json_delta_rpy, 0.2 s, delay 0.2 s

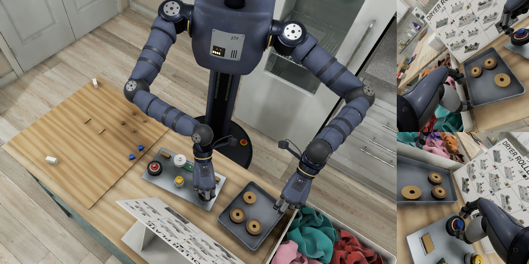R 605 49 81, 0 0 -100, 93 36 0, 37, tips 15 21 125, 24 72 125, 6 73 126, -10 41 60, -22 41 55. L 598 309 119, 0 0 -100, -95 33 0, 52, tips 15 -13 125, 24 -80 125, 6 -80 125, -10 -40 66, -21 -39 59. Base. Camera 1061 75 1075, -57 -9 -82, -23 97 5

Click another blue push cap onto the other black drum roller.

{"right": {"position": {"x": -0.3, "y": -1.1, "z": 5.1}, "grip": 0.39, "ring": {"ring_x": 0.1, "ring_y": -0.1, "ring_z": 1.4}, "little": {"little_x": 0.4, "little_y": -1.0, "little_z": 1.3}}}
